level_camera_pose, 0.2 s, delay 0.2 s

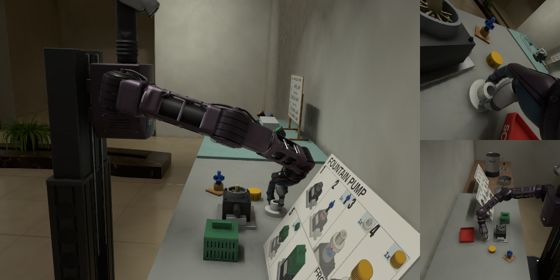R 227 440 1004, 0 100 0, -32 0 95, 34, tips 12 17 105, 20 62 106, 6 64 105, -8 36 47, -19 35 43. Base. Camera 473, 1 23 97, 100 -3 0
R557610501500600500468500595034t500500500i500500500m500500500r500500500l500500500 B500500500

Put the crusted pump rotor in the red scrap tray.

R557596501500600500469500595050t501492500i500508500m500507500r500499504l500498505
